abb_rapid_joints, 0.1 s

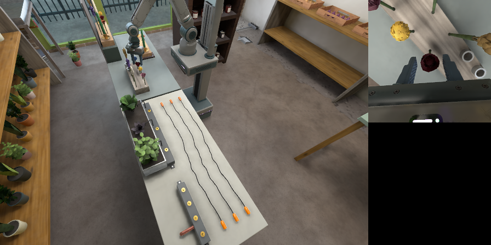R joints -3 21 3 114 9 39 -53, 528 72 148, 10 13 -99, 79 -62 0, 48. Torso joints 550. Base. Camera 712 1116 873, -28 -48 -83, -88 47 4
MoveAbsJ [-2.6,21.4,3.3,113.8,9.3,38.6,-53.1], vmax, fine, tool0;
g_MoveTo 47.6;
Set_torso [549.6];
Set_base [0.0,0.0,0.0];

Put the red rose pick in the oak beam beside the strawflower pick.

MoveAbsJ [-2.7,21.4,3.3,113.8,9.3,38.5,-53.0], vmax, fine, tool0;
g_MoveTo 44.6;
